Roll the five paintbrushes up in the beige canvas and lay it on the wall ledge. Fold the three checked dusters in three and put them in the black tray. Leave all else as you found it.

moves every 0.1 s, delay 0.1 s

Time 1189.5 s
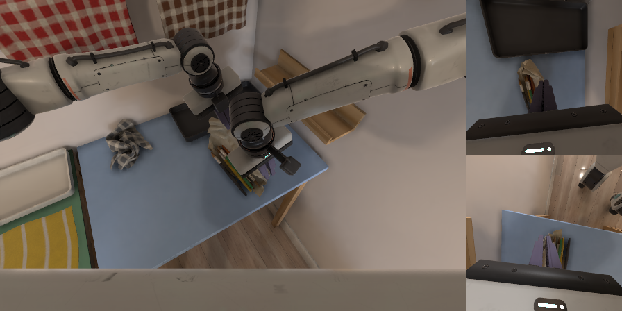C556 R523623320526595515418530451007e573524305 L497614357522595522582469549002e417545303 E500556

hold
hold
hold
hold
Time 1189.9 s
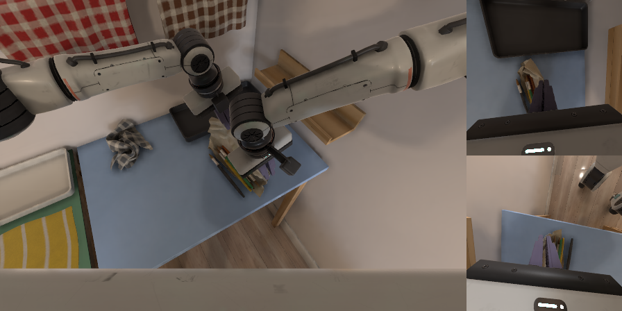C556 R523623320526595515418530451007e572524305 L497614357522595522582470549002e417545303 E500556

hold
hold
hold
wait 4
R500499500 L500499500
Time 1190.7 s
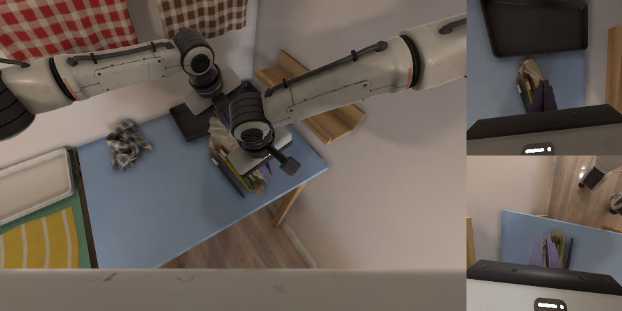C556 R523623320526595515418530451007e572524305 L497614357522595522582470549002e417545303 E500556

L500498501
R501497501 L501496501
R501496501 L502495501
R501495500 L502494501
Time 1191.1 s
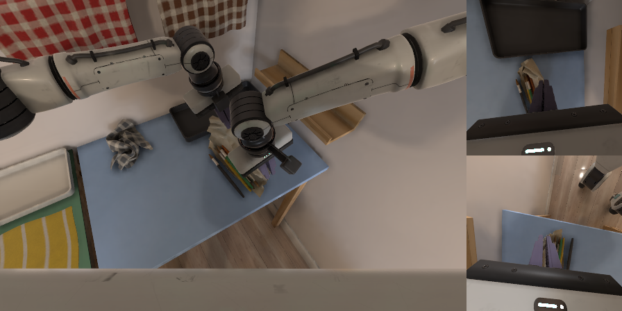C556 R524622320526595515418530451007e573524305 L497613357522595522582470549002e418545303 E500556

R502494500501500500500 L502493502
R502494501 L502492502
R502494501 L502492502501500500500
R501494501 L501492502
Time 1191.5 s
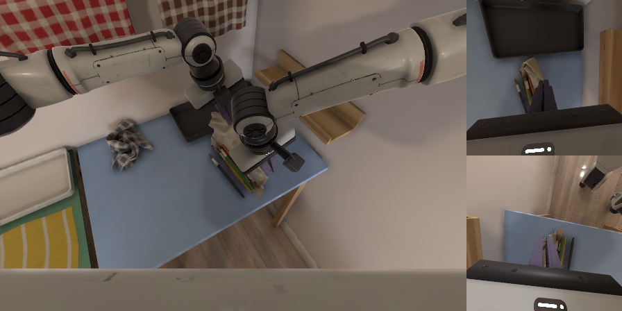C556 R524620321526595516418531452007e574522304 L498610357522595522582469549002e419543303 E500556

R501494501 L501492502
R501494501 L502492502
R501494501 L502492502
R501494501 L502493502
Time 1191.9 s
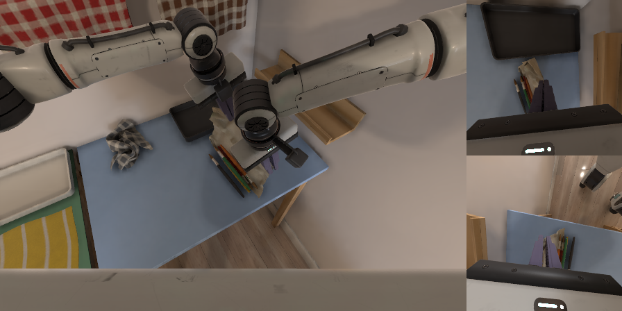C556 R525617321526595516418531452007e575521304 L499606358522595523582469549002e419542304 E500556

R501494500 L502493501
R501494500 L502492501
R501493500 L502491501501500501500
R501491500 L501490501
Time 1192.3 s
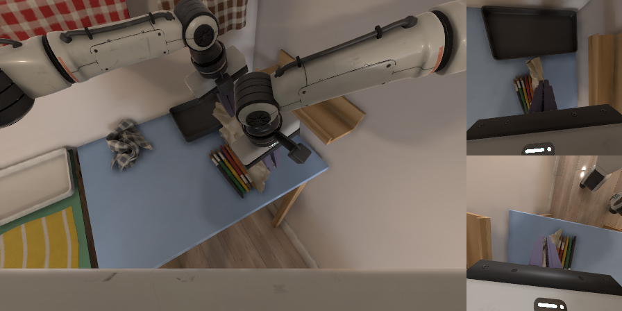C556 R525614321526595516418531452007e576519303 L499603359522595523582469549002e420540304 E500556

R500490500 L500489501
R498489500 L500489501
R498488499 L499489501
R498488499e498490498 L500488500
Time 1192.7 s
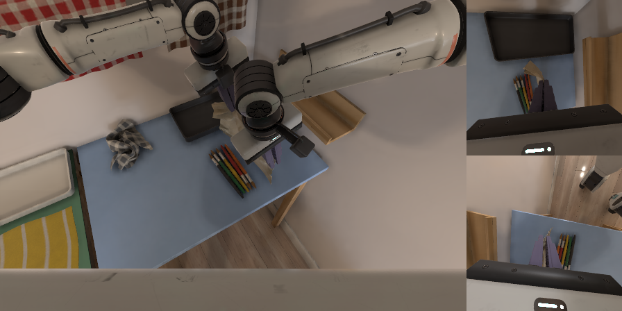C556 R525609321526595516418531452007e577517303 L500598359521595524582469549002e421538304 E500556

R498488499 L500487500
R498488499 L500488500501500500500
R499488500 L500488501
R499488499 L499488501
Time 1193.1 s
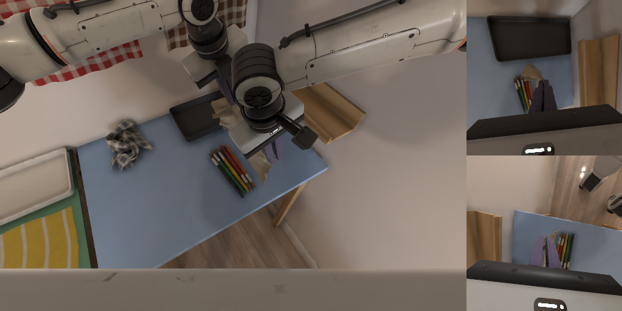C556 R524604321526595516418531452007e576513302 L500593359521595524582469548002e421535305 E500556

R498488499 L499488501
R498489500 L499489500
R498491500e499497499 L500491500e501491500
R499494499e499494498 L501494500
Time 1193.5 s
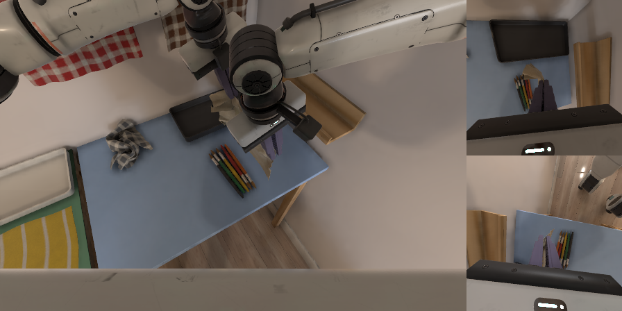C556 R523599320526595516418531452007e577511301 L499587360522595524582469548002e421533305 E500556

R500496500e499496499 L500496500
R500498500 L500498500
hold
hold
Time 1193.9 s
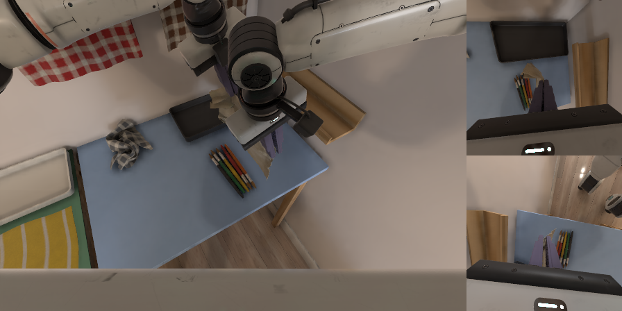C556 R523597320526595516418531452007e576509301 L499586360521595524582469548002e421531305 E500556

hold
hold
hold
hold
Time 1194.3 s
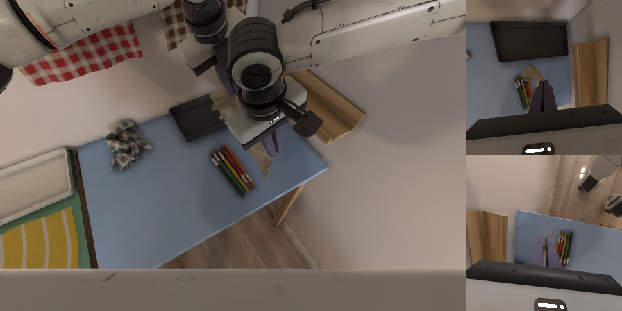C556 R523597320526595516418531452007e576509301 L499586360521595524582469548002e421531305 E500556

hold
hold
hold
hold
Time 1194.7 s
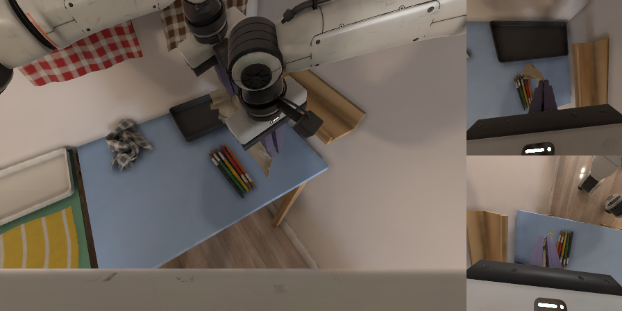C556 R523597320526595516418531452007e576509301 L499586360521595524582469548002e421531305 E500556

hold
hold
hold
hold
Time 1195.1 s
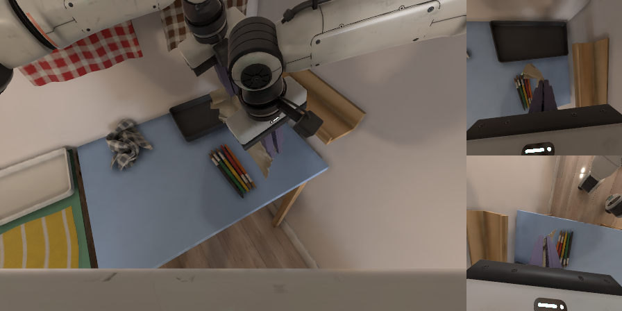C556 R523597320526595516418531452007e576509301 L499586360521595524582469548002e421531305 E500556

hold
hold
hold
hold
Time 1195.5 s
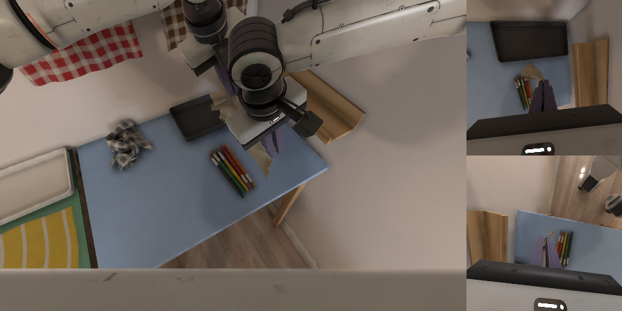C556 R523597320526595516418531452007e576509301 L499586360521595524582469548002e421531305 E500556

hold
hold
hold
hold
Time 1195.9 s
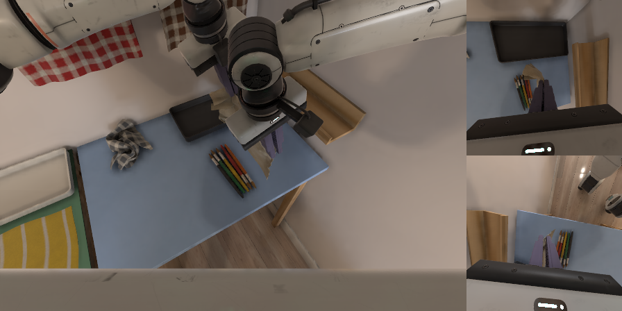C556 R523597320526595516418531452007e576509301 L499586360521595524582469548002e421531305 E500556

hold
hold
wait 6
R499500499 L498500499500500501500
R496500497500500501500 L496500498499500502500
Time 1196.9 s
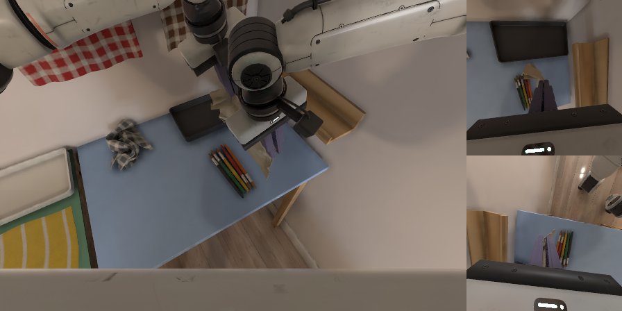C556 R523597320526595516418531452007e576509301 L499586360521595524582469548002e421531305 E500556

R493500494499500502500 L494500495498500504500
R490500492498501503500 L491499493496501505500
R487500491497501504500 L489499492495501506500
R486500490497501505500 L487500491495501507500
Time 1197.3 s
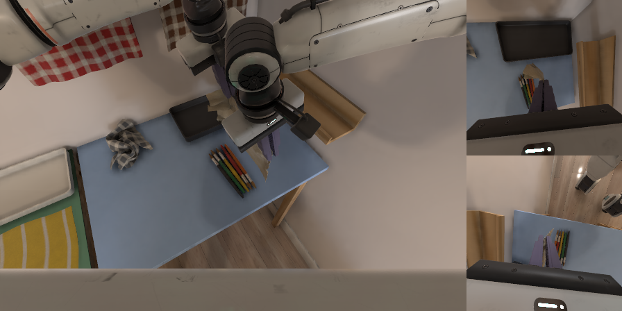C556 R521597319524596515417529451007e576510301 L497586358517596522583474549002e421530305 E500556

R486500489497501505500 L486501490495501508500
R485500489497501505500 L486500490494501508500
R485500489497501505500 L486500489494501507500
R485501489497501505500 L485500489496501506500
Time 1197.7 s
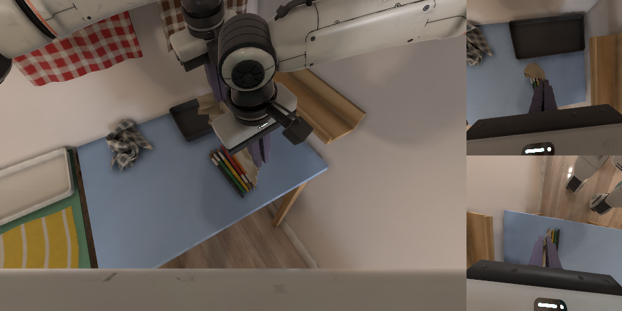C556 R514597313517598510415520452007e575511302 L491586353506599513587488549002e423528305 E500556

R483501488497501506500 L483501488497500505500
R483501487497500506500 L481502487497500503500
R483502487497500505500 L481502486498500502500
R482503487496500505500 L481503486498500502500
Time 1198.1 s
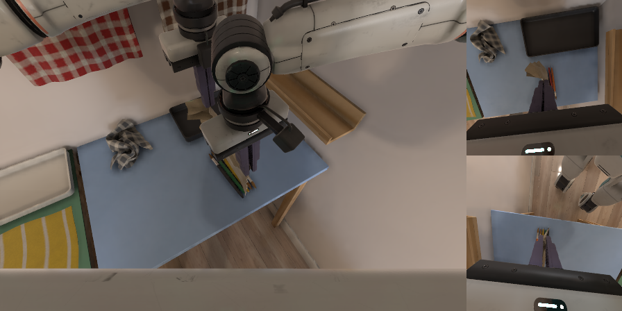C556 R507597308509599506413510452007e574513302 L483586348499600508587497548002e420527304 E500556

R484504488497500505500e495502501 L482505487
R487506490497500505500e497503501 L484507489499500502500
R490510493498500504500e498508502 L487511491
R493514495498500503500 L490515493499500501500
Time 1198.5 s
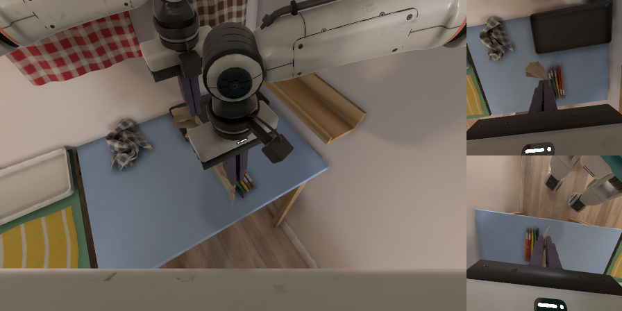C556 R500599303501600501412502452007e572515303 L475588343497600507588500548002e412528302 E500556

R495516496498500503500 L492518495
R496516498 L492519496499500501500
R496515497499500502500 L491518496e493504497
R493514496499500503500 L491516495
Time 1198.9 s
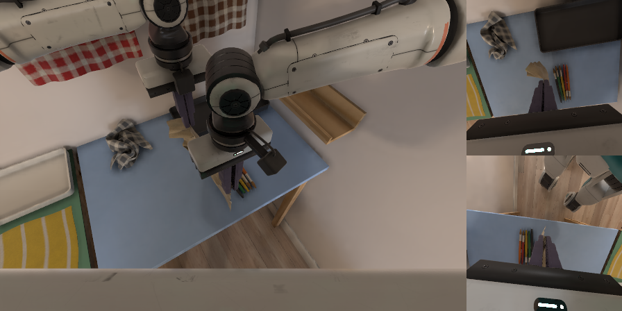C556 R497606301497600498412497452007e572520304 L471596340495600505587501548002e408532301 E500556

R492512496499500503500 L490513494500500501500
R491511495498500503500 L489513493
R491510495 L489513493499500501500
R490511494499500502500 L488513493
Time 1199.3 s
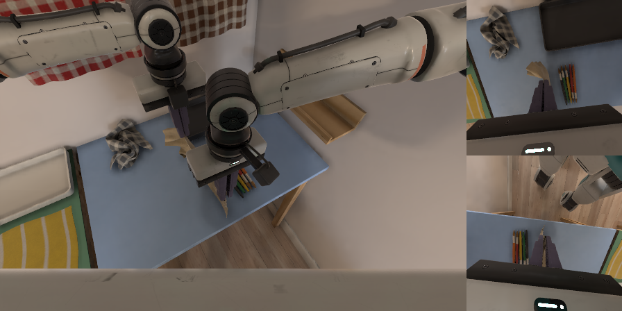C556 R494611299493600496413492452007e571524305 L467602338494600505588502548002e404534299 E500556

R489511494499500503500 L487513493499500501500
R489511494499500503500 L487514493
R489512494499500503500 L488514493500500501500
R489512493498500503500 L487514493
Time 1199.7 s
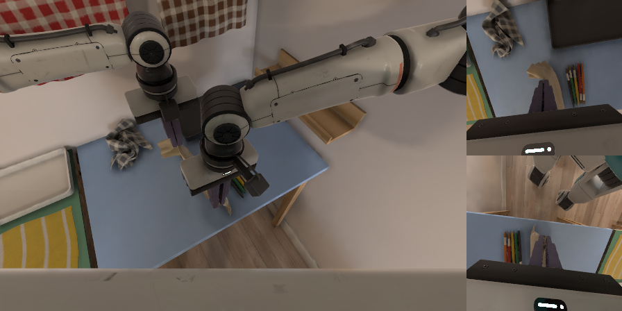C556 R489616297490599494413488452007e568528306 L462608334493600504587504548002e400536296 E500556

R489512493 L487514493499500501500
R489512493499500502500 L487514493
R488512493499500503500e492506501 L487514492500500501500
R488512493499500503500e492507500 L487514492500500501500e489503492
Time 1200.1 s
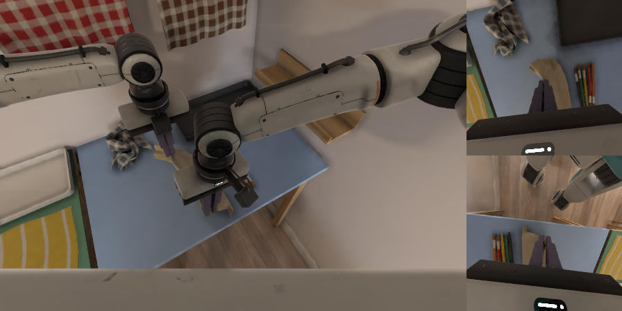C556 R484622294486599492413484452007e565533306 L456614331492600503587505548002e395539293 E500556

R489511493499500502500 L486513493
R489511494498500502500 L487513493
R489512494499500502500 L487514492499500501500
R489510493499500502500 L487513493
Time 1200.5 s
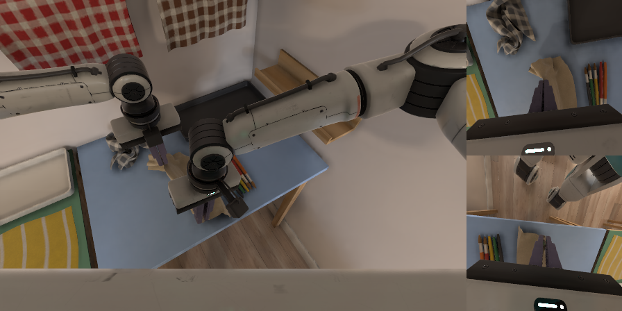C555 R479627291483598490414480453007e561537306 L450621328491600503587506548002e391541290 E500556

R489509493499500502500 L487513493500500501500
R489509493499500502500 L488512493
R489509494 L487512493500500501500
R489509494499500502500 L487513493
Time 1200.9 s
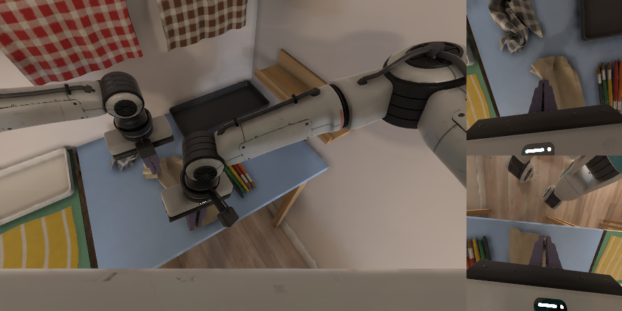C556 R474631288480597489415477453007e558541306 L444626325490599503587507548002e387543286 E500556

R489509493 L487513493
R489508493 L486512492
R488507492500500501500 L484512492
R487506492 L483512491
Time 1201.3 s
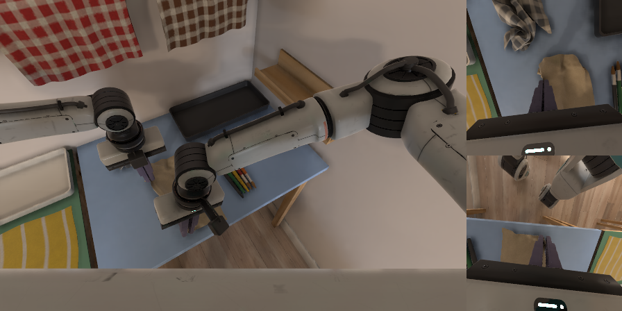C556 R469635285479597488415475453007e553545305 L439632321490599502587508548002e383545282 E500556

R488505492 L485511492500500501500
R490503493 L486509493
R493502495 L490506495
R496501497 L493504498
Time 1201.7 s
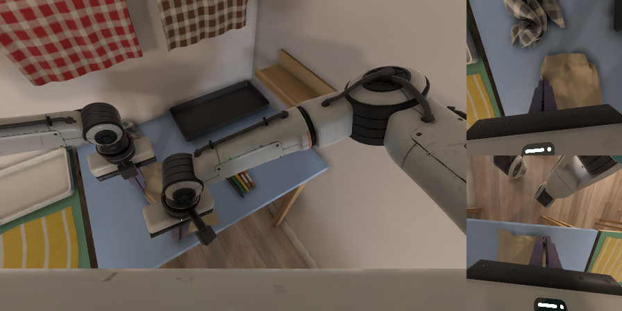C556 R463637282478597487415475453007e548548304 L432637317490599502587508548002e379546277 E500556

R498500498
R500500499e498498500
Re500496501 L499500501
hold
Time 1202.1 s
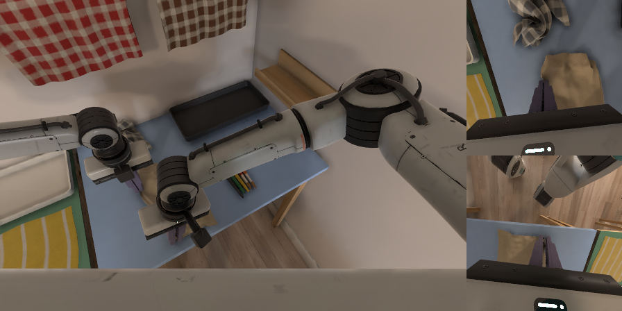C556 R462638281478597488415475453007e547548304 L431638317490599502587508548002e378546276 E500556

hold
R501497499 L500497502
R501495500 L500494502
R502492500 L502489502500500500500
